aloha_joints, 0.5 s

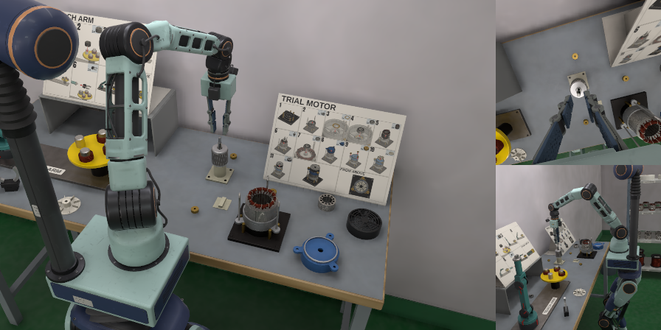R joints -27 31 -42 93 22 64 -21, 541 -30 206, 1 -1 -100, 1 -100 1, 28. Torso joints 385. Base. Camera -639 -455 1057, 75 21 -63, 29 -96 3
[-0.473, 0.541, -0.731, 1.617, 0.385, 1.126, -0.359, 0.20, 0.385, 0.000, 0.000, 0.000]

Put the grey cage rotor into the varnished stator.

[-0.468, 0.548, -0.723, 1.629, 0.393, 1.108, -0.366, 0.20, 0.385, 0.000, 0.000, 0.000]
